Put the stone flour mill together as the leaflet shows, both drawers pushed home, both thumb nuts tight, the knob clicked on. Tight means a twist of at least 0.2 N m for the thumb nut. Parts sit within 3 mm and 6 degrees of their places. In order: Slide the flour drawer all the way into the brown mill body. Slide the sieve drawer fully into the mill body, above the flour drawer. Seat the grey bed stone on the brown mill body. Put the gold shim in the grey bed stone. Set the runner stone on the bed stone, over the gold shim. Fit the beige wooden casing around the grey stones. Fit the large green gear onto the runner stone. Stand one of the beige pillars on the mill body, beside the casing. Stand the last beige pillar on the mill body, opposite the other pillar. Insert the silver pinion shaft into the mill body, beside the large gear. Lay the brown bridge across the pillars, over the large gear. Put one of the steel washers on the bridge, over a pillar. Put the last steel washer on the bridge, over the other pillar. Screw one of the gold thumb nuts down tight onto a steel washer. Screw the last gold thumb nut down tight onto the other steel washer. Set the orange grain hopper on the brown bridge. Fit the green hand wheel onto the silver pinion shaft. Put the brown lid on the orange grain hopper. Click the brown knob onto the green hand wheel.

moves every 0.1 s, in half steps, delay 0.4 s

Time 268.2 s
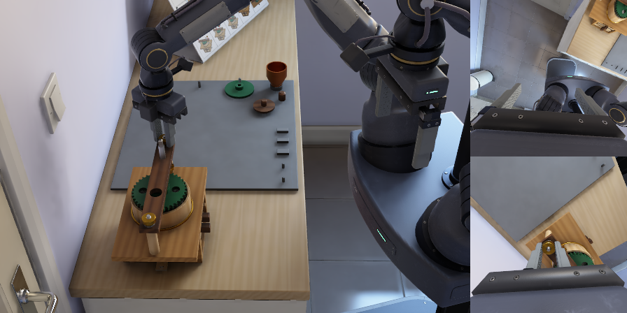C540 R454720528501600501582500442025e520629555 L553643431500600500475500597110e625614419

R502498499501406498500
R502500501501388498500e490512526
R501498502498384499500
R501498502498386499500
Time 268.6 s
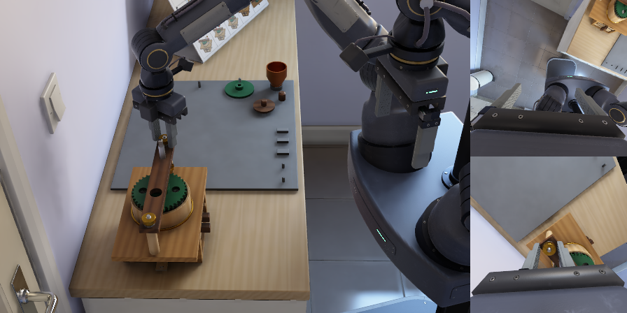C540 R454720529500600501583501445035e520629555 L553643431500600500475500597110e625614419

R502498501501386498500
R502498499501386498500
R502498499501384498500e491516524
R502500501500388500500
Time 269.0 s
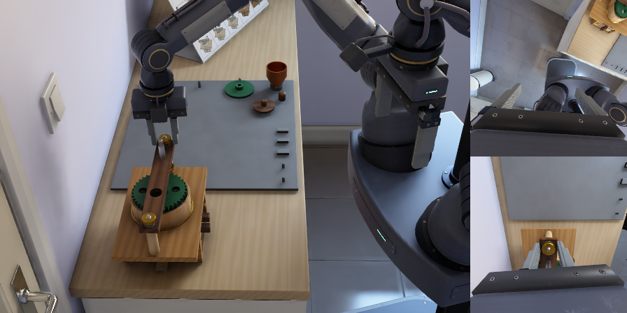C540 R454720528500600502600500504035e519631560 L553643431500600500475500597110e625614419

R501500502500388500500
R502500501501386498500
R502498501501384498500
R502498499499384498500e492520521
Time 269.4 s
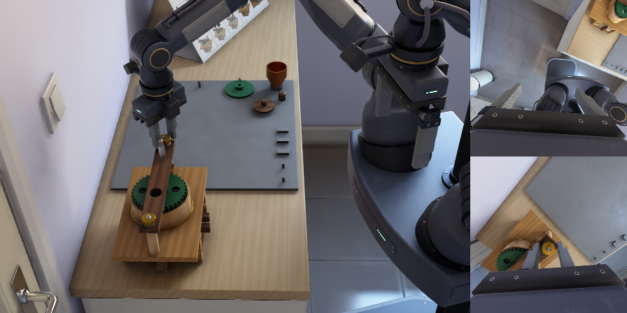C540 R454720528500600501566499575035e517633564 L553644431500600500475500597110e625614419

R502498501501386498500
R502500501501386498500
R502498501500384500500
R502498501499386498500e491522522
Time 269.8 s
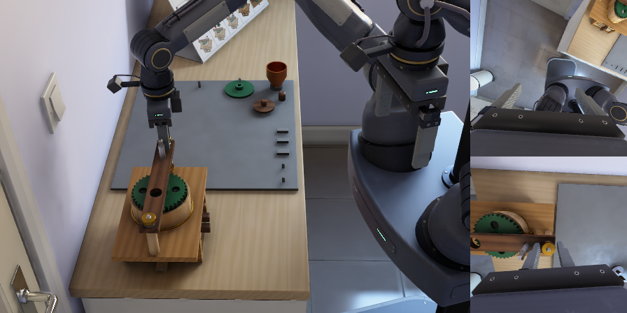C540 R454720528500600501482499598035e516636568 L553643431500600500475500597110e625614419

R502498501501384498500
R502500501500386500500
R502500501500386500500
R502498501500386500500e493522517
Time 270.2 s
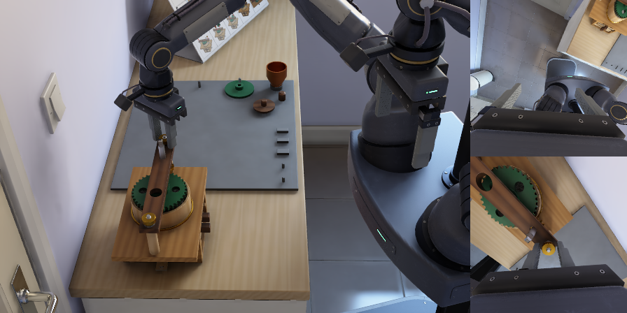C540 R454720528500600501417499556035e515639572 L553643431500600500475500597110e625614419

R502498501501388498500
R502500501501384498500
R502498501501384498500
R502498499498388499500e492522514
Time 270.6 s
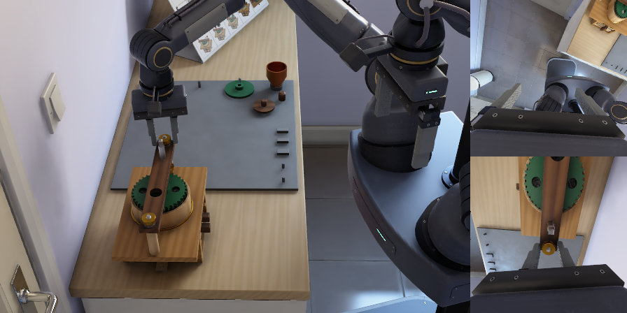C540 R454720528500600501403500477035e513643575 L553643431500600500475500597110e625614419

R502498501498402499500
R502500501500446500500
hold
R502498499500498500500
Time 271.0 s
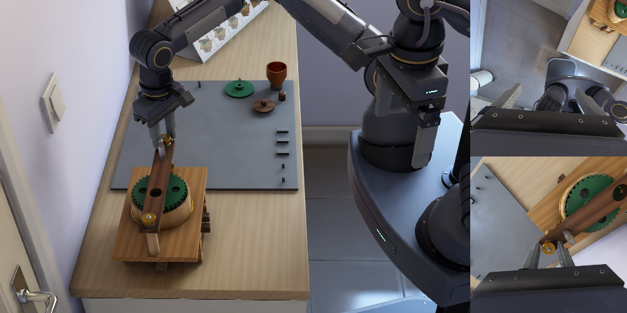C540 R454720529500600502440501420035e512647578 L553643431500600500475500597110e625614419

R502498501500500500466
hold
hold
hold
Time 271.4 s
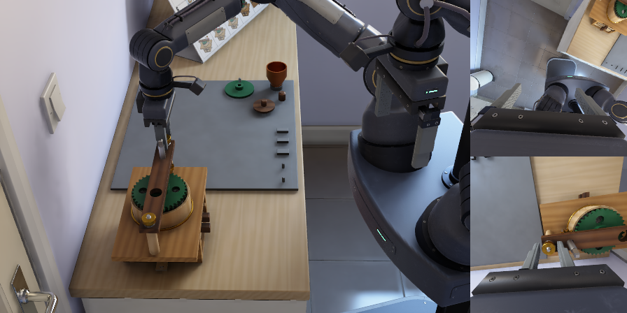C540 R454720528500600501491501400035e511650580 L553643431500600500475500597110e625614419

hold
hold
R502498501500516500500
R502498501500556500500
R502498501499592502500
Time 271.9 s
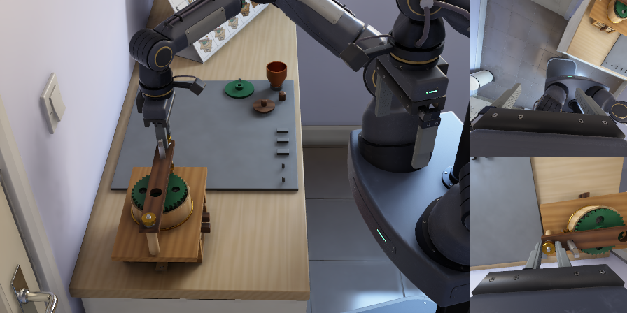C540 R454720528500600501491501400027e511650580 L553643431500600500475500597110e625614419

R502498501499608502500e505484491
R502498501501608502500
R502498501501608502500
R502498501499610502500
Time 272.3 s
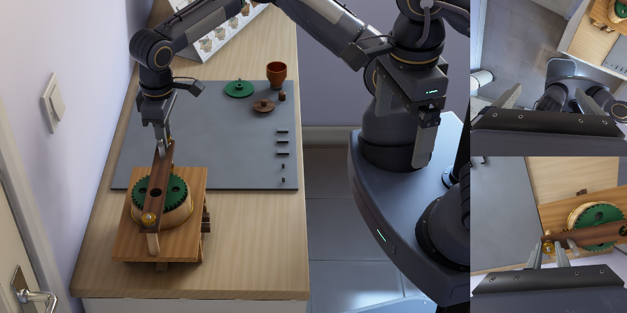C540 R454720528500600501483501401025e511649579 L553643431500600500475500597110e625614419

R502498501499612502500e506486487
R502498501499610502500
R502500501501608502500
R502500501501610502500
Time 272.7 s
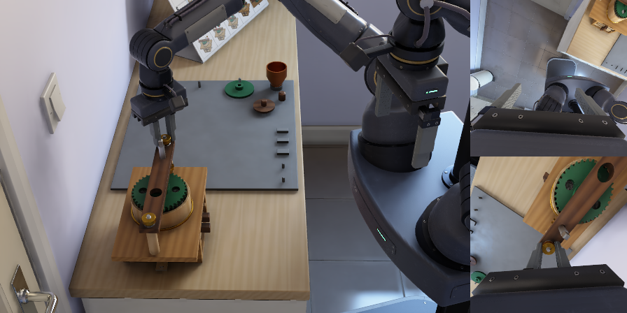C540 R454720528500600501415501447025e513645577 L553643432500600500475500597110e625614419

R502500501501610502500
R502500501499608502500e504486487
R500500500499610502500
R500500500501608502500
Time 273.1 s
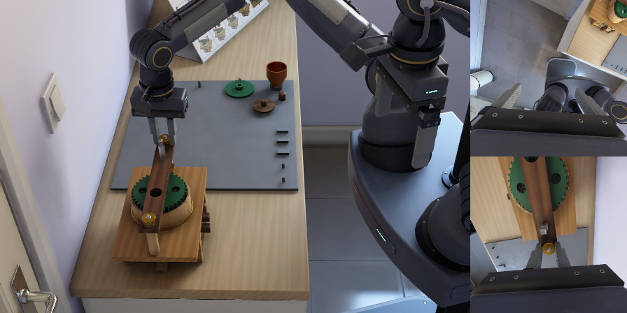C540 R454720528500600501401500513025e514641574 L553643431500600500475500597110e625614419

R500500500501610502500
R500500500501610502500
R500500500501612502500e505488485
R499498502501600502500
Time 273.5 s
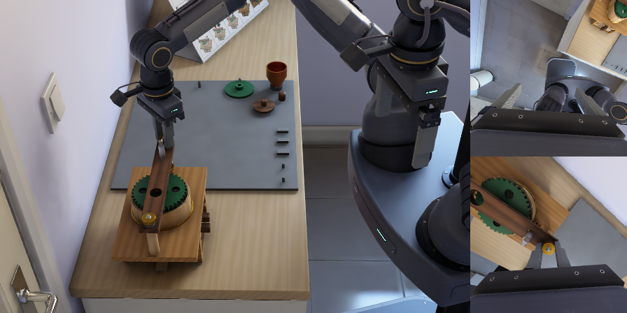C540 R454720528501600501446500584025e515638570 L553643431500600500475500597110e625614419

R499498502501572502500
R501498502501546502500
R501498502501534502500
R501498502501532502500
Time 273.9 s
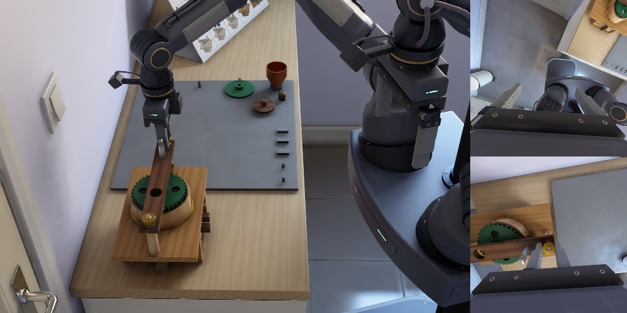C540 R454720528501600501520499598025e516635566 L553643431500600500475500597110e625614419

R501498502500532500500
R501498502500532500500
R501498502500532500500
R501498502502534501500
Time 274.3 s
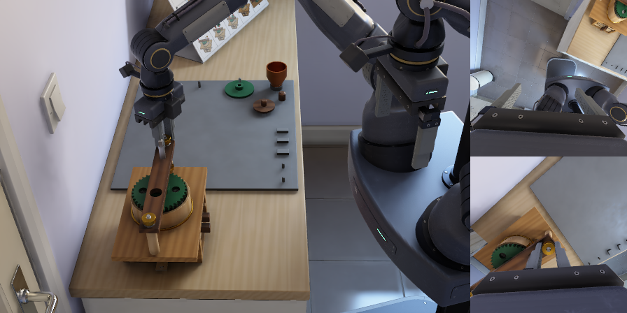C540 R454720528500600501555499584025e517633565 L553644431500600500475500597110e625614419

R501498502501534502500
R502498501500498500500
hold
hold
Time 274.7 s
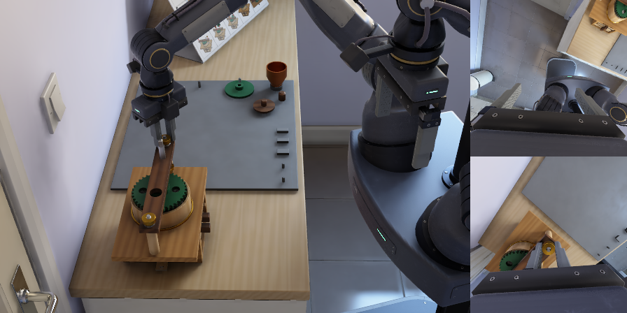C540 R454720528500600501574499567025e518632563 L553643431500600500475500597110e625614419

hold
hold
R502498501500520500500
R502498501500542500500
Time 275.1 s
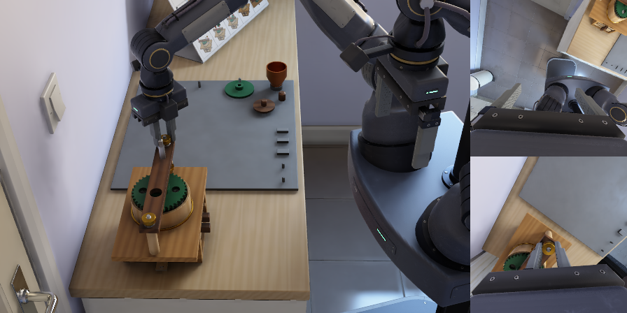C540 R454720528500600501578499562025e518632563 L553643431500600500475500597110e625614419

R502498501500556500500
R502498501500556500500
R502498501499556502500
R502498501499556502500
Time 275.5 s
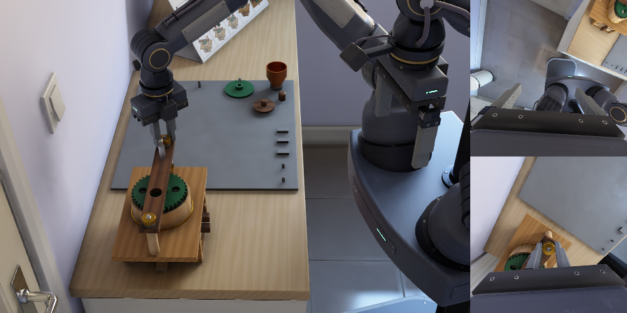C540 R454720528500600501583499556025e518632562 L553643431500600500475500597110e625614419

R502498501501556502500
R502498501500552500500
R502498501500534500500
hold
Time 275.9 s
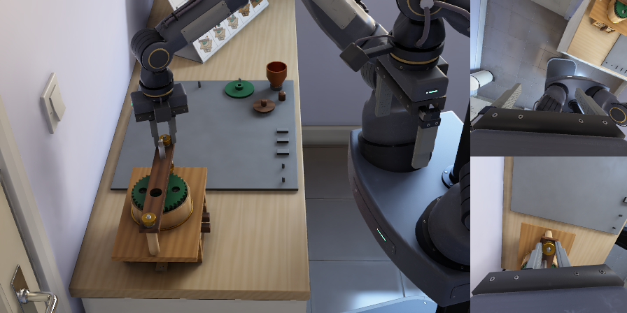C540 R454720528500600500598500521025e519631560 L553643431500600500475500597110e625614419

hold
hold
R502498501500500500510
hold
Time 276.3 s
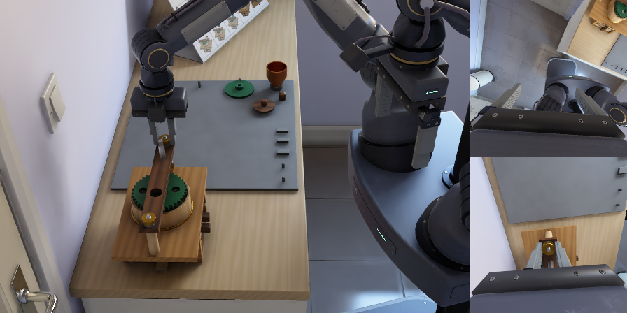C540 R454720528500600501600500492025e519630558 L553643431500600500475500597110e625614419

hold
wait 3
R502490501e500500506
R502474501e506496508
R514462517500494500500
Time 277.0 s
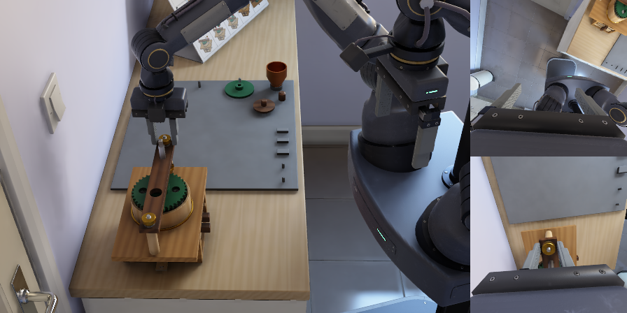C540 R454720528500600501600500492035e519629558 L553643431500600500475500597110e625614419

R532460547500480500500
R549472575500466500500
R556488592500458500500
R559502597500454500537
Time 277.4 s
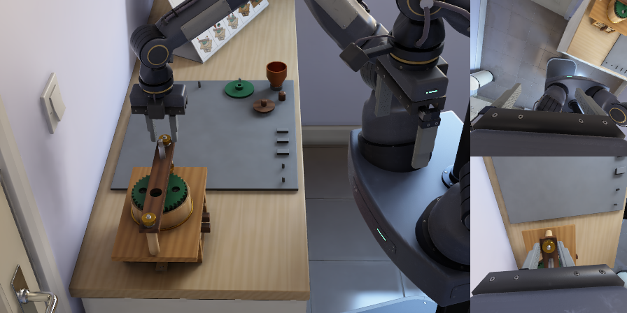C540 R454717529500600501600500492035e520629558 L553644431500600500475500597110e625614419

R562508600500452500500
R562512600500452500500
R562516600501452498500
R561518597501454498500
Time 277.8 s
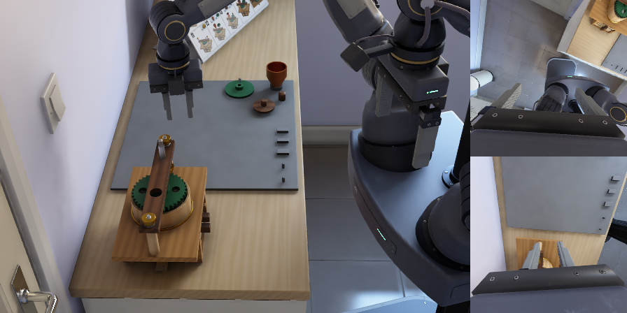C540 R463713544500600501599500516035e529623567 L553643431500600500475500597110e625614419

R559518595501454498500
R561520596500454500500
R561522596500458500500
R561522596500460500500
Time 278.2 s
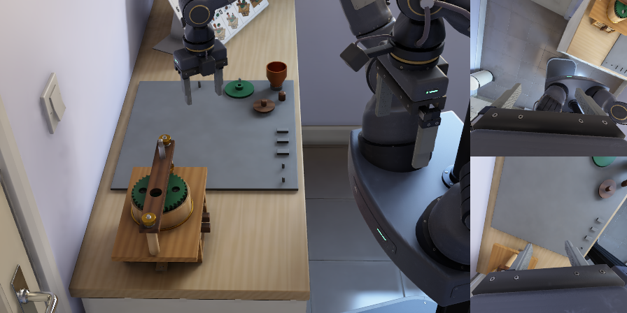C540 R476716564500600500588500548072e542619576 L553643432500600500475500597110e625614419

R559522595501462498500
R559524595500462500500
R561526597500462500500
R561528597500462500500
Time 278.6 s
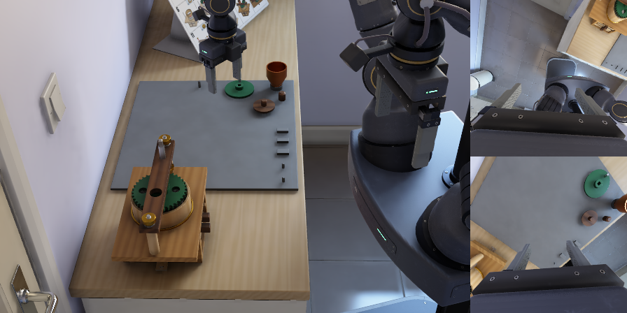C540 R488720584500600500569500572072e551617580 L553643432500600500475500597110e625614419

R558530592500462500500
R559532595501460498500
R559532595501460498500
R556534592502462501500e503522539
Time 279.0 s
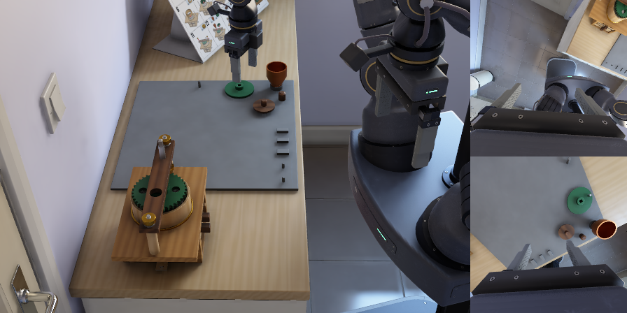C540 R500726604500600500548500588072e556617583 L553643432500600500475500597110e625614419

R557538588502462501500
R549534575500470500500
R535528558500482500500
R521518535
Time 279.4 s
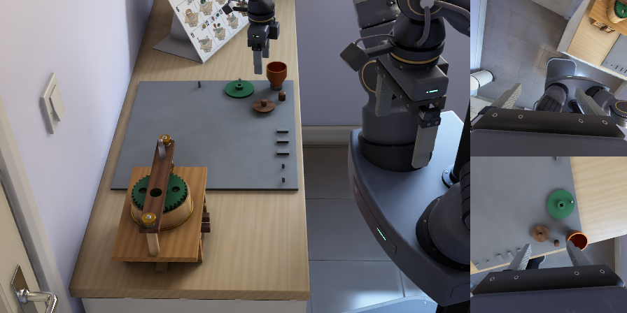C540 R511732623501600499522500598072e556619588 L553643432500600500475500597110e625614419

R511508514
hold
hold
hold
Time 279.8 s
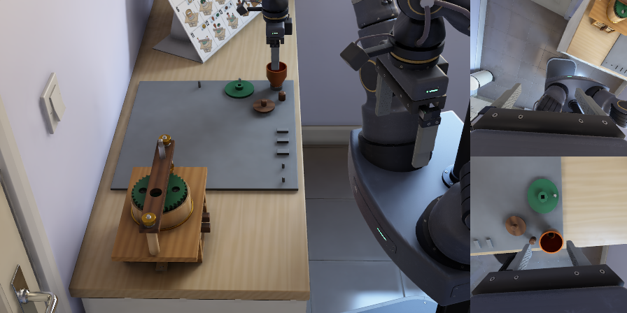C540 R520739637500600499505501600072e556625596 L553643432500600500475500597110e625614419

hold
hold
R499498496
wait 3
R502512499
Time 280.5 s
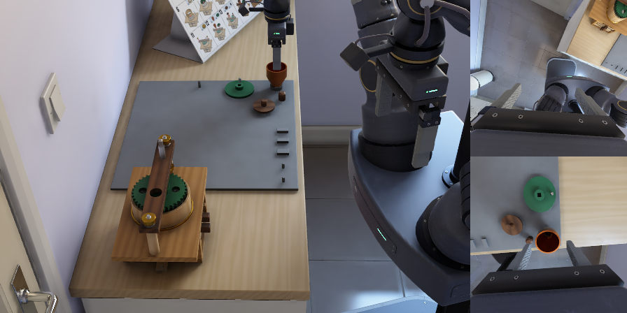C540 R520740638500600500505500600072e556625597 L553643432500600500475500597110e625614419

R501526498
R501538496
R501538498
R502532499
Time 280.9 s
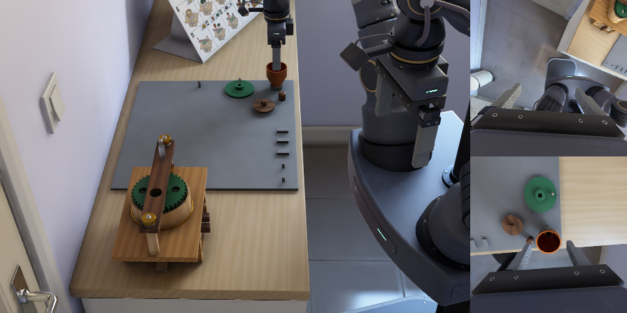C540 R520740638500600500505500600072e556625597 L553643432500600500475500597110e625614419

R502522499
hold
R501502498
hold
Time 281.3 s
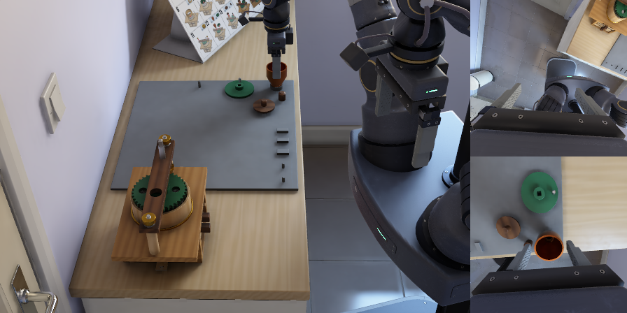C540 R520748638501600500505500600072e554629600 L553643432500600500475500597110e625614419

hold
R502498499500500500482
hold
hold
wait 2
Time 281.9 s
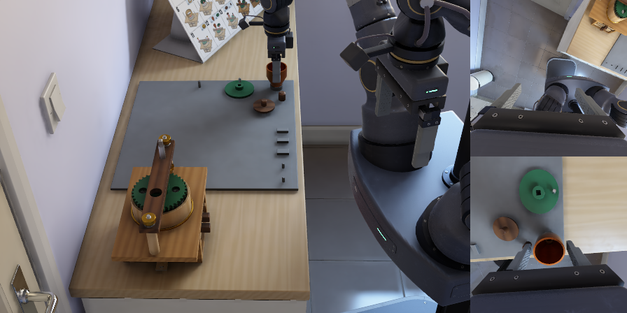C540 R520750638500600500505500600072e553630601 L553643432500600500475500597110e625614419

hold
R500496500500500500495
R500484500
R500466494
R495450467
R490442434
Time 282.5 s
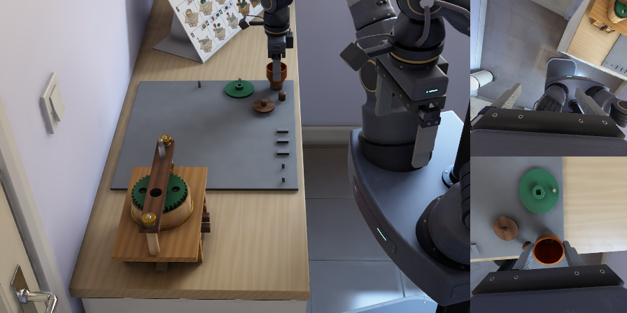C540 R520750638500600500505500600058e553630601 L553643432500600500475500597110e625614419

R483444409
R480450398
R476456393
R474458392
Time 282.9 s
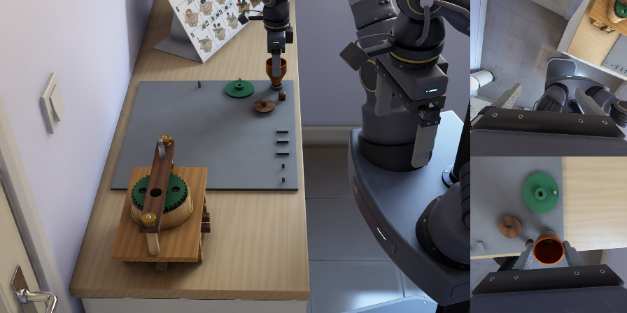C540 R520744636500600500505500600058e555627598 L553643432500600500475500597110e625614419

R470462391
R468464392
R465464394
R465466394
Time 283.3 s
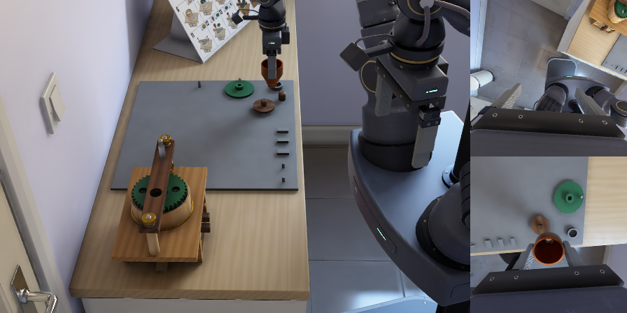C540 R516734616500600500505500600058e559617586 L553643432500600500475500597110e625614419

R463468393
R461468394
R459468394
R457468393
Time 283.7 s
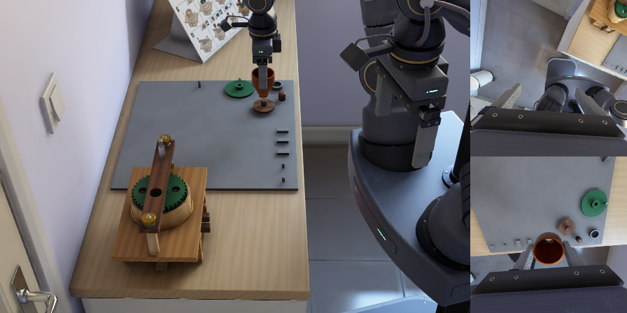C540 R509726594501600500505500600058e563613579 L553643432500600500475500597110e625614419

R456470397
R452470396e453516505
R451474398
R451474400
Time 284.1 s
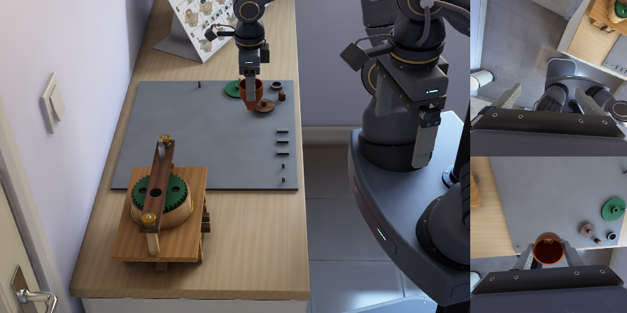C540 R501720572501600500505500600058e562613578 L553643432500600500475500597110e625614419

R449474397
R447474397
R445476398
R442476399
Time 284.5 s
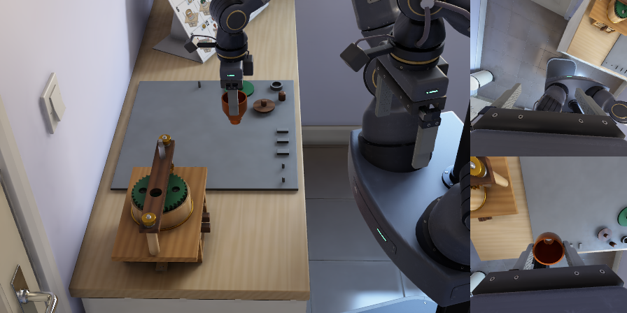C540 R491714551501600500505500600058e552616578 L553644431500600500475500597110e625614419

R441478403499500502500
R439478403
R437482402
R435484403
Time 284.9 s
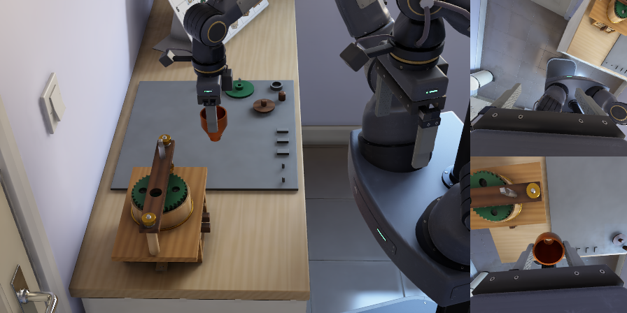C540 R480709530501600500505500600058e537621573 L553643431500600500475500597110e625614419

R434490407e433552424
R437496417
R450506437
R463512456
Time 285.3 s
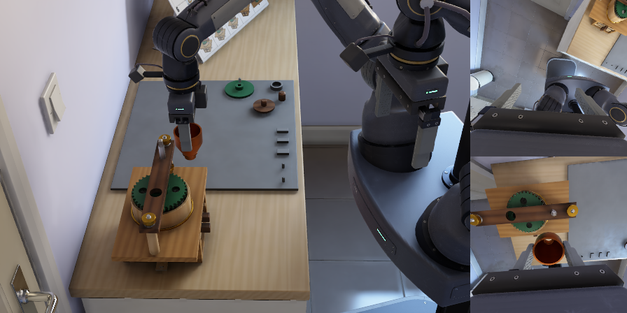C540 R467705510501600500505500600058e523627561 L553643431500600500475500597110e625614419

R483510480
R495502494
hold
R501498502
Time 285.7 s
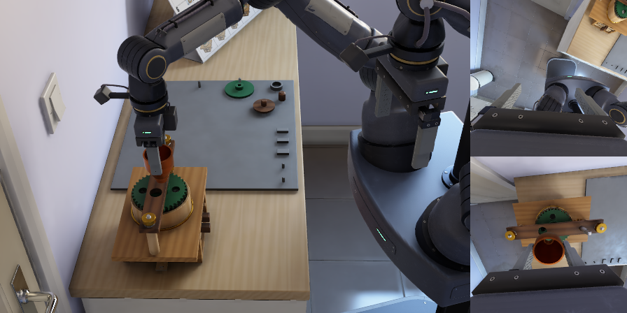C540 R454705492501600500505500600058e511638546 L553644431500600500475500597110e625614419

hold
hold
R503498503
R503498505
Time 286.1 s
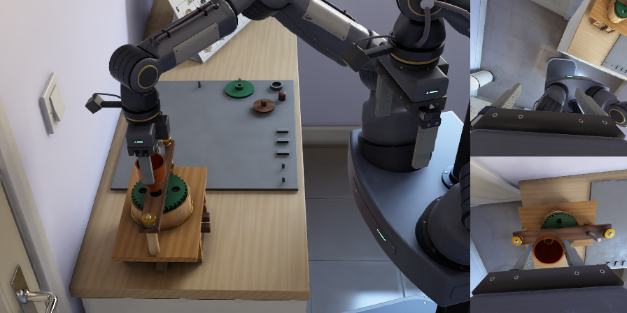C540 R452706490500600500505500600058e509640543 L553643431500600500475500597110e625614419

hold
hold
hold
hold
R502502501
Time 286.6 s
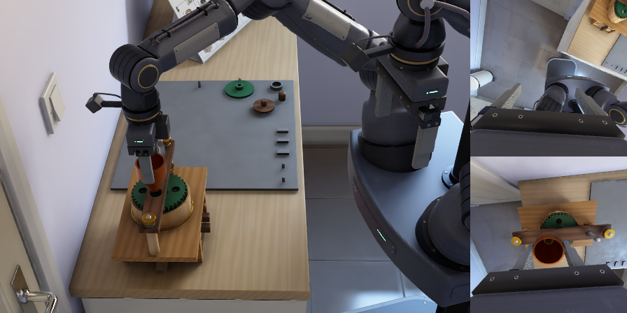C540 R452706490500600500505500600058e509640543 L553644431500600500475500597110e625614419

R504508501
R504510501
R504508501
R502508501
R502508501
R502506501
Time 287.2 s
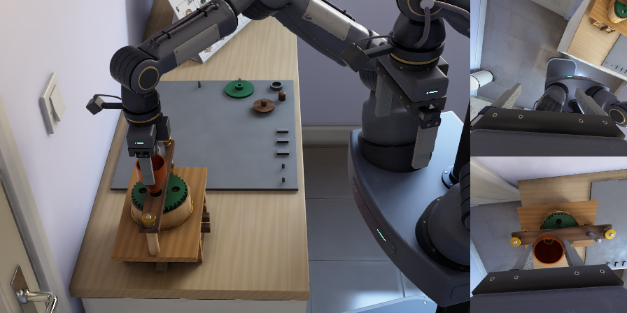C540 R452708490500600500505500600058e509640543 L553644431500600500475500597110e625614419

R502506501
R502508501
R502514501
R502498501
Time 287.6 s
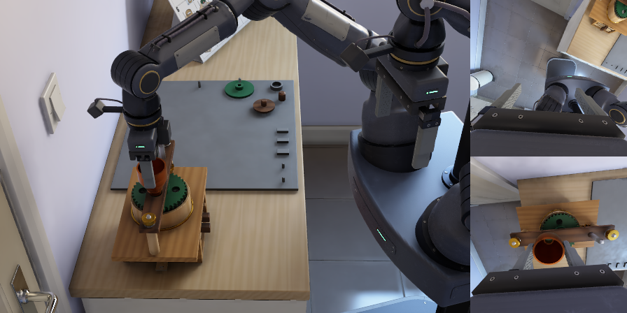C540 R452709490500600500505500600058e509640543 L553644431500600500475500597110e625614419

hold
hold
hold
hold
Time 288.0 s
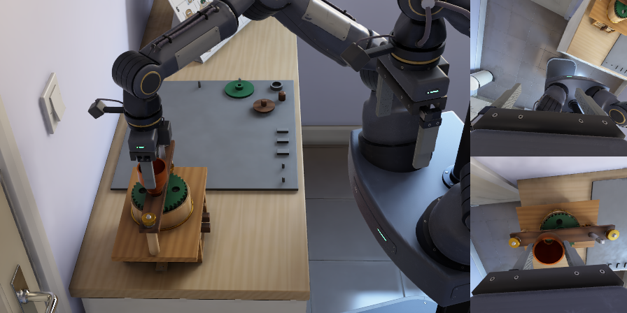C540 R452710490500600500505500600058e509641543 L553643431500600500475500597110e625614419

hold
R501486502
R502476501
R502478501
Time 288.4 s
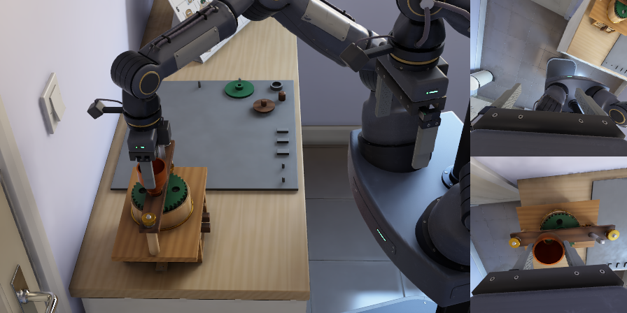C540 R452710490500600500505500600058e509641543 L553643431500600500475500597110e625614419

hold
hold
hold
R504500501
R504504501
